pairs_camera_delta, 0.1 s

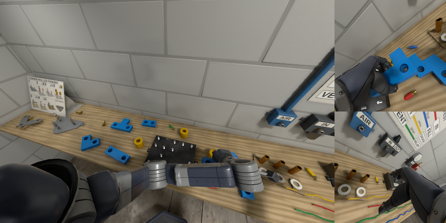R 650 281 410, 31 60 74, 68 -68 27, 96, tips 15 -12 123, 21 106 124, 4 106 125, -13 107 122, -28 104 102. L 258 259 531, 0 75 66, -20 65 -73, 47, tips 15 -15 124, 23 -78 125, 6 -78 125, -10 -43 56, -22 -41 51. Base. Head 17 42. Camera 684, -1 -74 -67

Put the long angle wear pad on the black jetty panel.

R: position x=-9 y=-2 z=-8 rotation rx=+0.2 ry=+0.3 rz=-0.3 thumb thumb_x=+0 thumb_y=+0 thumb_z=+0 index index_x=+0 index_y=+0 index_z=+0 middle middle_x=+0 middle_y=+0 middle_z=+0 ring ring_x=+0 ring_y=+0 ring_z=+0 | L: position x=-8 y=-1 z=-6 rotation rx=+0.4 ry=+0.3 rz=-0.4 grip=-15 thumb thumb_x=+2 thumb_y=-24 thumb_z=-5 index index_x=-1 index_y=+12 index_z=-2 middle middle_x=+0 middle_y=+12 middle_z=-3 ring ring_x=+0 ring_y=+0 ring_z=+0 little little_x=+1 little_y=+0 little_z=+0 | base forward=-1 left=+57 turn_left=+0.0
